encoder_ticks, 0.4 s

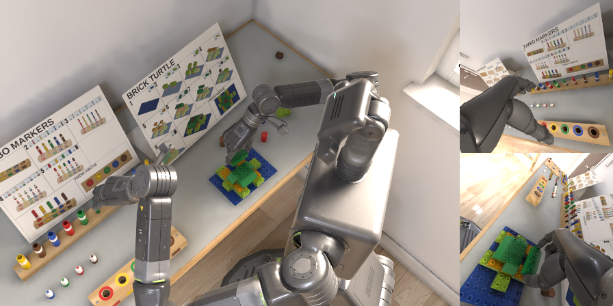R joints -14 53 -8 127 63 -61 -28, 289 -233 89, 1 0 -100, 53 85 0, 39, tips 15 10 124, 15 83 126, 7 45 63, -10 42 56, -22 42 51. L joints 66 33 -48 117 45 -107 57, 470 135 335, 0 0 -100, -100 0 0, 96, tips 15 12 123, 21 -106 124, 4 -106 125, -13 -107 122, -28 -104 102. Torso joints 371. Base. Camera 92 596 1455, 14 -51 -85, -95 -32 4
1892,2647,1961,3497,2770,1353,1728,39,15,10,124,15,83,126,7,45,63,-10,42,56,-22,42,51,2795,2422,1503,3374,2559,825,2696,96,15,12,123,21,-106,124,4,-106,125,-13,-107,122,-28,-104,102,371,0,0,2048

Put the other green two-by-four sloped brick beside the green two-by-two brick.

1944,2628,1912,3470,2773,1340,1699,24,16,34,121,17,59,122,7,45,63,-10,42,56,-21,41,52,2795,2422,1504,3373,2560,826,2695,96,15,12,123,21,-106,124,4,-106,125,-13,-107,122,-28,-104,102,371,0,0,2048
